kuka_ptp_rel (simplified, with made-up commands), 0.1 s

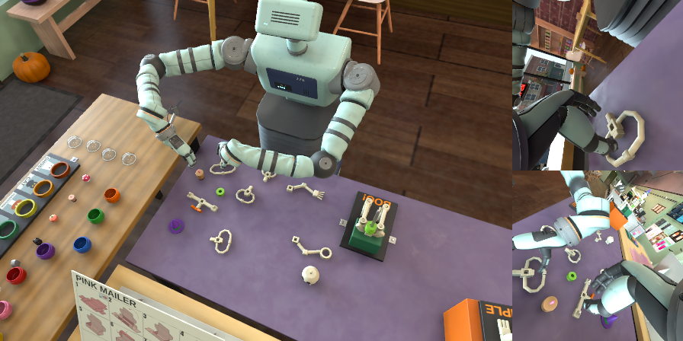R joints 76 77 -45 102 132 -80 -7, 547 -219 150, 0 0 -100, 34 94 0, 21, tips 13 23 105, 18 57 106, 4 56 105. L joints 81 14 -57 83 117 -81 -57, 430 -173 31, 18 -35 -92, 84 55 -5, 54, tips 12 -7 105, 18 -73 106, 3 -72 106. Torso joints 127. Base. Camera 1064 336 1098, -49 -28 -82, -41 91 -7

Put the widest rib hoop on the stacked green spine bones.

R: GRIP(21.5)
L: PTP_REL {A1 -0.46, A2 -0.18, A3 -0.15, A4 -0.26, A5 -0.40, A6 0.21, A7 -0.47}
L: GRIP(48.8)
L: SET_middle({middle_x 0.0, middle_y 1.0, middle_z 0.0})
